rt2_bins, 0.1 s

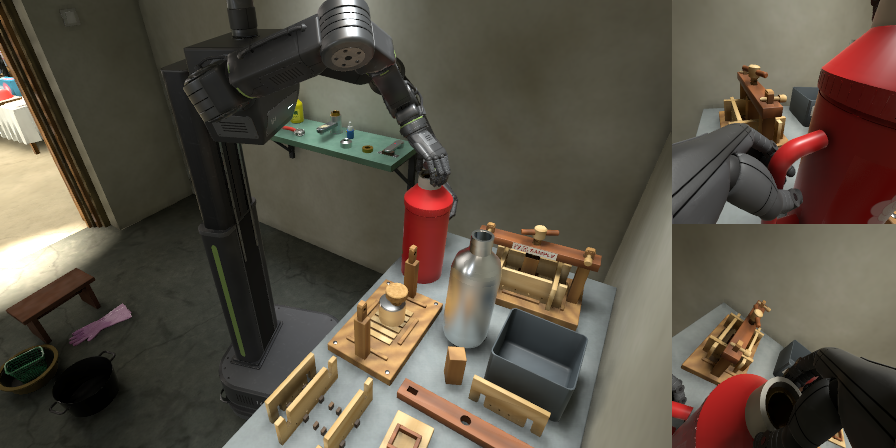R 518 -31 308, 0 -1 -100, 86 -51 0, 51, tips 14 7 105, 18 71 105, 3 71 105, -11 67 102, -24 68 92. L 543 52 142, -29 -69 -67, -92 39 0, 12, tips 12 -27 104, 18 -52 105, 3 -51 105, -11 -52 102, -23 -53 92. Base. Camera 553 -933 769, -25 79 -56, 96 27 -5

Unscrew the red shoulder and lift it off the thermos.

0 128 128 128 129 128 167 140 128 128 128 128 128 128 128 128 128 128 128 128 128 128 128 128 128 128 128 128 128 219 128 128 128 128 128 128 128 128 128 128 128 128 128 128 128 128 128 128
